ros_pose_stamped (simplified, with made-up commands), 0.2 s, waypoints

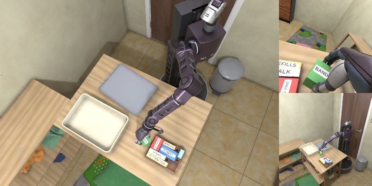R 426 -583 938, 20 2 -98, 18 -98 2, 50, tips 12 3 105, 20 65 105, 5 65 105, -9 36 47, -18 35 43. Base. Camera 624 -607 2148, -37 9 -92, 39 92 -7
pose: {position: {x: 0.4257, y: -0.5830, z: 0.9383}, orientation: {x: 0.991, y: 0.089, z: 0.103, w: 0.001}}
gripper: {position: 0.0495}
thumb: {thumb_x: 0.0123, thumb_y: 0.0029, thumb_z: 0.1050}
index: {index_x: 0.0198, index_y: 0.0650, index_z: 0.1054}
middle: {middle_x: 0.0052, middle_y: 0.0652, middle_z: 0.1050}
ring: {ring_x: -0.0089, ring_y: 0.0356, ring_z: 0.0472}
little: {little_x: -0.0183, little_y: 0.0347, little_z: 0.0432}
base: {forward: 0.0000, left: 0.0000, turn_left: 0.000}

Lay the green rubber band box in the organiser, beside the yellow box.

pose: {position: {x: 0.4830, y: -0.5590, z: 0.9384}, orientation: {x: 0.982, y: 0.158, z: 0.104, w: -0.007}}
gripper: {position: 0.0351}
thumb: {thumb_x: 0.0129, thumb_y: 0.0180, thumb_z: 0.1050}
index: {index_x: 0.0190, index_y: 0.0563, index_z: 0.1043}
middle: {middle_x: 0.0051, middle_y: 0.0594, middle_z: 0.1038}
ring: {ring_x: -0.0086, ring_y: 0.0353, ring_z: 0.0474}
little: {little_x: -0.0177, little_y: 0.0339, little_z: 0.0438}
base: {forward: -0.0001, left: 0.0000, turn_left: 0.000}
